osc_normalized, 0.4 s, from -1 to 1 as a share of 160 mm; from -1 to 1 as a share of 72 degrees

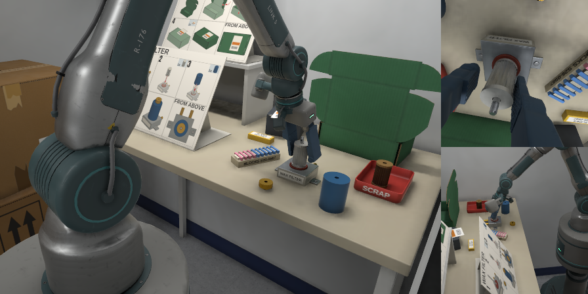R 571 -91 70, 32 -7 -94, 20 98 0, 50. Camera -201 -416 432, 74 54 -41, 60 -80 3

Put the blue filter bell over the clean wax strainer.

[-0.070, 0.033, 0.213, 0.000, 0.000, 0.000, -0.11]
